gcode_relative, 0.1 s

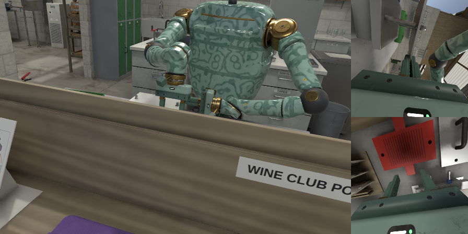R 537 65 139, 16 6 -98, 34 -94 0, 55. L 332 -24 124, 40 -92 0, 1 0 100, 3. Base. Camera 1197 553 527, -74 -52 -42, -60 80 7

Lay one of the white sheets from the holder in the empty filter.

T1 G91 G1 X-0.9 Y0.2 Z-16.8
T2 G91 G1 X-0.1 Y-0.4 Z-12.7 A0.4 B0.2 C0.0 S0.0
